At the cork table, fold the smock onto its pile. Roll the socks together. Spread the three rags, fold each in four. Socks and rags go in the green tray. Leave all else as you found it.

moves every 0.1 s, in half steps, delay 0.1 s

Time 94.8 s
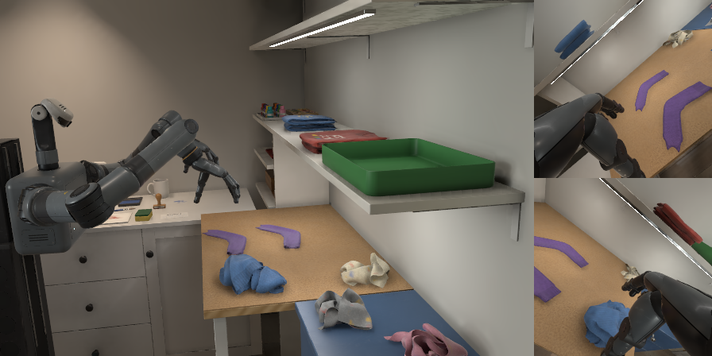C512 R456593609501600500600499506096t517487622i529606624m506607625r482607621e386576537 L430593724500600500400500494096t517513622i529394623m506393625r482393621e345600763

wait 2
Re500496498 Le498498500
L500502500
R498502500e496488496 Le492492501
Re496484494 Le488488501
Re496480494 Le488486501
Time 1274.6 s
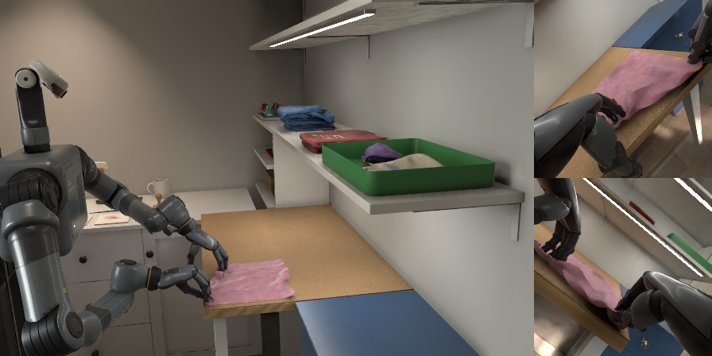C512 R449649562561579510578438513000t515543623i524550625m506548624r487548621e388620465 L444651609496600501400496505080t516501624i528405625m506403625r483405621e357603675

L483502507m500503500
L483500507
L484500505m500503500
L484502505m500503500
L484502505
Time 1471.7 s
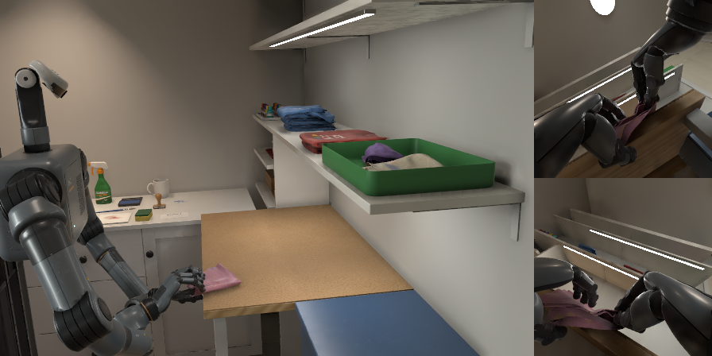C512 R441650576580531551526405516000t517537625i524552625m506553626r487548621e400617471 L440659595599511487489599501041t517481624i526422625m506425625r485425621e339627651

L490494501502500504500t502472491i499516496m500509497r500505500
L492492501502500504500
L492490499500500504500t501486496m500507499r500505500
L492492499500500504500t500501502i500503500m500503501r500505500
L492492501502500506500t499506503i500501501r500505500
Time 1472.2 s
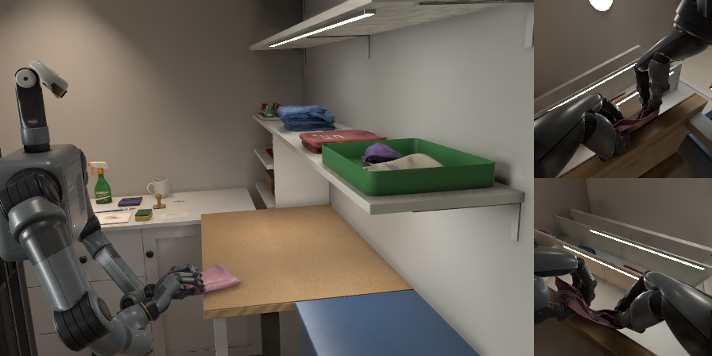C512 R441650576580531551526405516000t517537625i524552625m506553626r487548621e400617471 L437656595598515487485599502003t518456617i525438622m506435622r486433621e335625654

L494492502502498506500t499507503r500505500
L494490502500498504500t499506503i500500501m500501501r500504500
L494490502500500504500t500506502i500499501r500503500
L496492502502500504500r500503500
L496490502502500504500t500503501m500501500
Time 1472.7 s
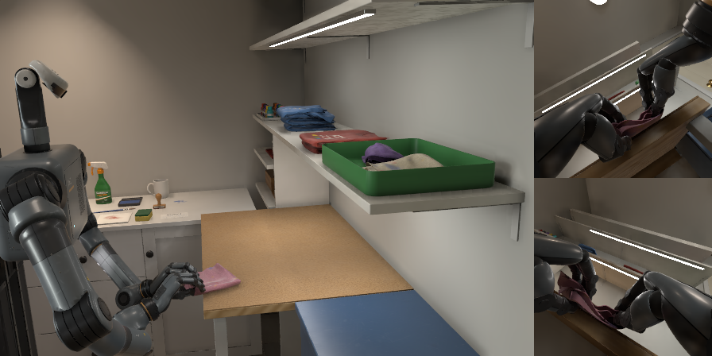C512 R441650576580531551526405516000t517537625i524552625m506553626r487548621e400617471 L435654596597521488480598502010t517464622i525438624m506437624r486440621e332623656

L496488502500500506500r500502500
L498488502t500502501i500499500
L498488502500498504500
hold
hold
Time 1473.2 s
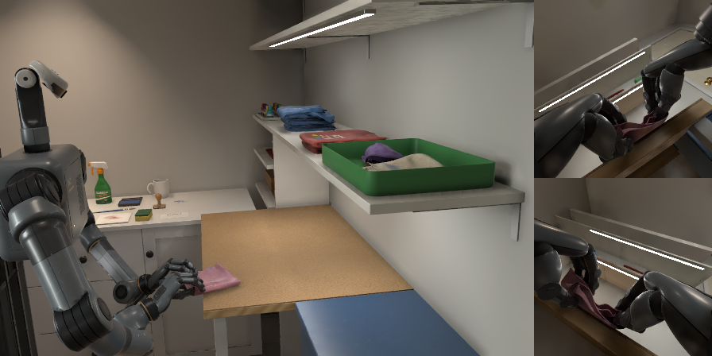C512 R441650576580531551526405516000t517537625i524552625m506553626r487548621e400617471 L434652596596525489475597502014t517468623i525437624m506438624r486442621e330621658

Lt500501500
L500498500
Lt500504500i500497500m500496500r499492500
L500500500t500507500i501493500m500492500
Lr499491500
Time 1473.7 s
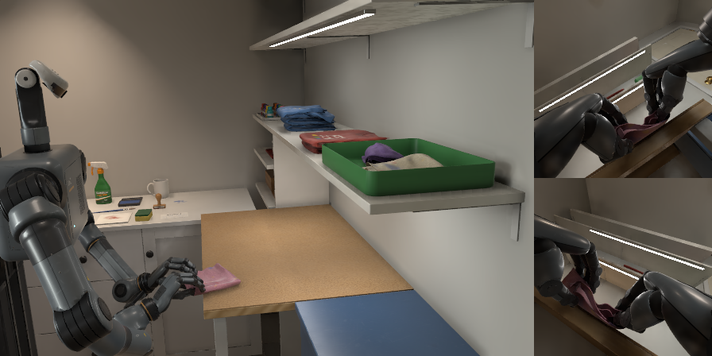C512 R441650576580531551526405516000t517537625i524552625m506553626r487548621e400617471 L434651596596525489475597502016t517470623i525436624m506437624r486441621e329620658

Lr499493500
hold
hold
hold
Lt500495500i500503500m500504500r500505500
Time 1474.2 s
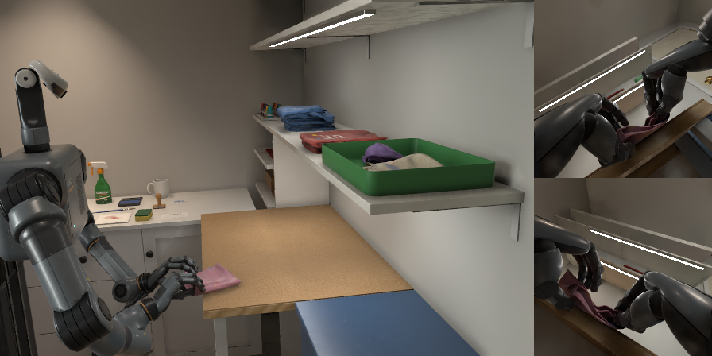C512 R441650576580531551526405516000t517537625i524552625m506553626r487548621e400617471 L434651596596525489475597502029t517476623i526430624m506430624r485430621e329620658

L498502502500500502500
Li500503500r500505500
L498502502502500502500t500497500i500503500m500504500r500505500
L498502502t500497500i500503500m500504500r500505500
L498504502500500502500i500503500m500504500r500505500
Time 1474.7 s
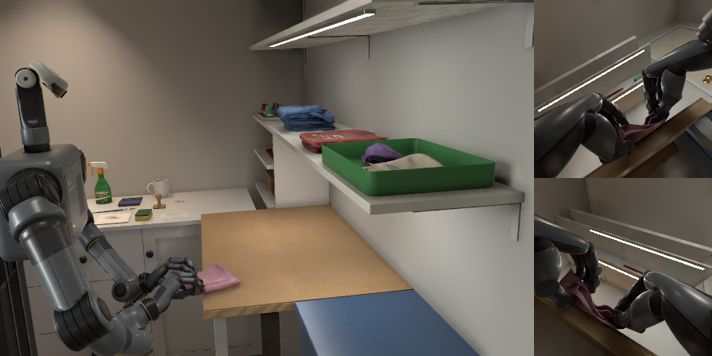C512 R441650576580531551526405516000t517537625i524552625m506553626r487548621e400617471 L434652597596527489474596503020t517471623i525433624m506435624r486436621e329620659

L498504502500500504500t500497500i500503500m500504500r500505500
Lt500497500i500503500m500504500r500505500
L498500502t500497500i500503500m500504500r500505500
L498502502500500502500t500497500i500503500m500504500r500506500
Lt500497500i500503500m500504500r500506500
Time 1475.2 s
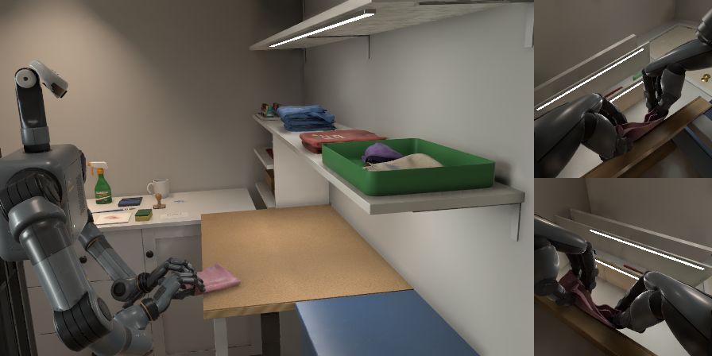C512 R441650576580531551526405516000t517537625i524552625m506553626r487548621e400617471 L433652597595529489472596503011t517467623i525438624m506441624r487444621e328620659

Lt499496500i500504500m500504500r501506500
Lm500504500r500505500
Lt500496500i500504500m500505500
Lt500495500i500504500m500505500
Lt500494500i500505500m500506500
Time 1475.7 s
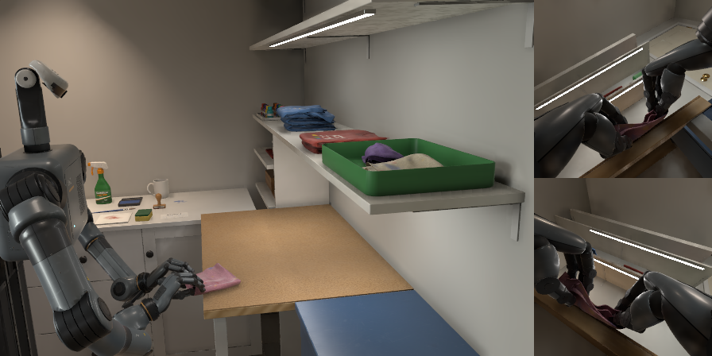C512 R441650576580531551526405516000t517537625i524552625m506553626r487548621e400617471 L433653597595529489471596503003t517464624i524442625m506446625r487452621e328619659

Lt500498499i499506500m500507499
Li499507500m500503499
Li499508499m500502498
Lt501488497i500505498m500505497
Lt502476493i499511495m500509496
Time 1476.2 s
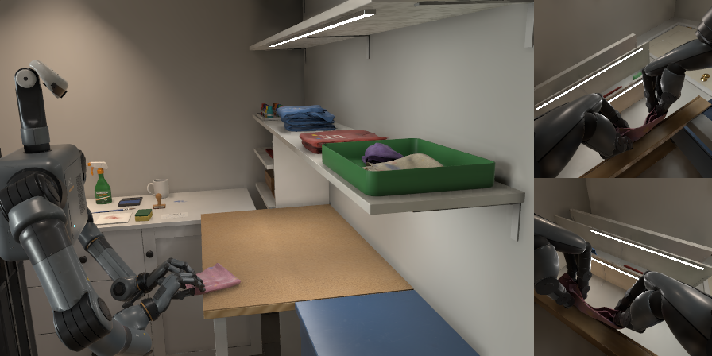C512 R441650576580531551526405516000t517537625i524552625m506553626r487548621e400617471 L433653597595529489471596503003t517467625i524447626m506448626r487452621e328619659

Lt504466486i499515492m500512494
Lt505463483i499517491m500513493
Lt505463483
Lm500514493
hold
hold
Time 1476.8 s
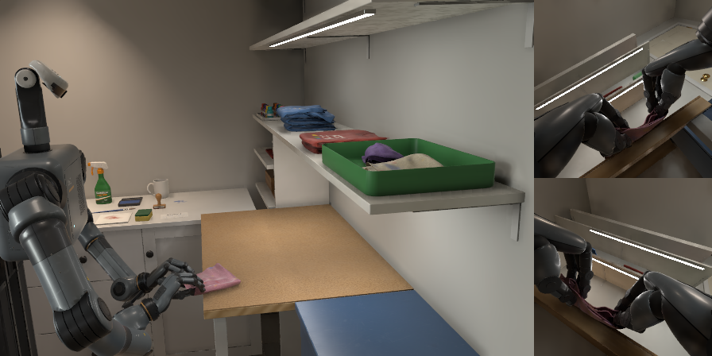C512 R441650576580531551526405516000t517537625i524552625m506553626r487548621e400617471 L433653597595529489471596503000t517463624i524447625m506447627r487452621e328619659

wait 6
R502494500 L502492500502500502500
R504486502498500502500 L504482502502500504500
R506478502496500506500 L506474502502502506500
R508472503496500506500 L510466503501502508500
R512464503495500508500 L514458505501502510500
